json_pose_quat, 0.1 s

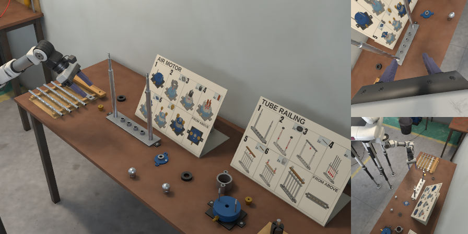R 609 -311 220, 20 -62 -76, -98 -19 -10, 66. Base. Camera -618 -1184 1117, 76 30 -58, 36 -93 0
{"arm": {"position": [0.609, -0.311, 0.220], "rotation": [0.183, 0.713, -0.608, 0.297], "gripper": 0.066}, "base": [0.000, 0.000, 0.000]}

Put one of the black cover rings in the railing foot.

{"arm": {"position": [0.659, -0.303, 0.198], "rotation": [0.179, 0.749, -0.550, 0.323]}}
